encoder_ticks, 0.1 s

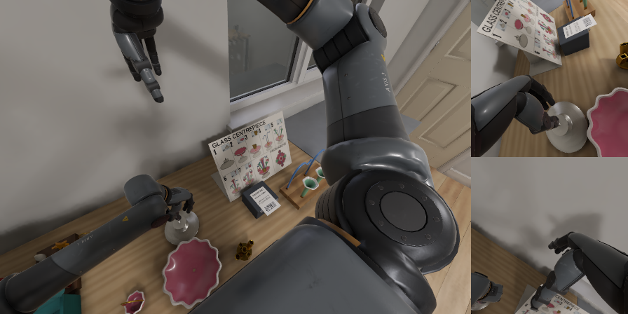R joints 98 68 -51 104 -96 99 -123, 489 -83 570, 0 0 -100, 100 0 0, 96, tips 17 -13 122, 29 106 123, 6 107 125, -18 107 121. L joints 47 41 -71 117 50 -67 20, 429 -22 133, -12 22 -97, -42 87 25, 22, tips 16 -26 124, 25 -65 125, 6 -66 125, -13 -41 67. Torso joints 743. Base. Head -34 48. Camera 116 -44 716, 55 -37 -74, -56 -83 0
3158,2816,1472,3232,957,3169,651,96,17,-13,122,29,106,123,6,107,125,-18,107,121,2586,2512,1236,3383,2617,1288,2275,22,16,-26,124,25,-65,125,6,-66,125,-13,-41,67,743,0,0,2048,1662,2595

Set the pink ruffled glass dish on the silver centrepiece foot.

3158,2817,1472,3231,957,3169,651,96,17,-13,122,29,106,124,6,107,125,-18,107,121,2638,2387,1181,3339,2629,1156,2349,18,17,-33,122,25,-61,124,6,-63,124,-13,-41,66,743,0,0,2048,1662,2594
